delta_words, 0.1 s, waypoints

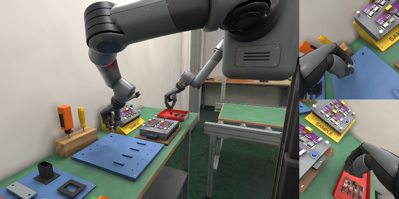R 131 323 1100, 1 100 -2, -89 1 46, 2, tips 17 38 123, 25 59 125, 6 53 123, -14 43 56. L -184 320 777, 0 100 1, 84 1 -54, 4, tips 17 -36 123, 24 -57 124, 6 -55 124, -14 -43 57. Base. Camera 414, -1 24 97, 100 2 0

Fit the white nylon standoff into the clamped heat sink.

R left 8 down 11 away 68 tipaway 0 close 2t502512496i499489496m500499500r500499500 L right 71 away 34 ccw 1 close 4t501491497i500505498m500506497r500500500 B500500500
